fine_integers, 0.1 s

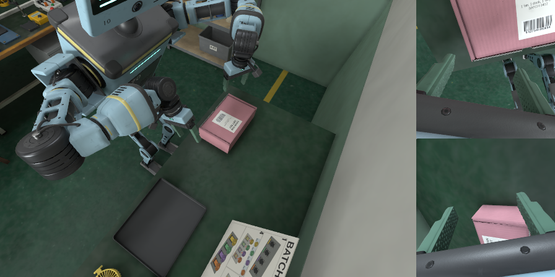R 466 -134 963, 43 0 -90, -90 1 -43, 80. L 480 177 971, -6 3 -100, -47 -88 0, 80. Base. Camera 723 -425 1596, -26 44 -86, 84 55 2
46647,-13416,96317,-19678,19824,-4423,8004,48049,17733,97065,-30329,7640,958,7981,0,0,0

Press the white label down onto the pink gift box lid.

46657,-13450,96309,-19679,19830,-4423,8004,48039,18080,97158,-30282,7657,1029,7981,0,0,-1
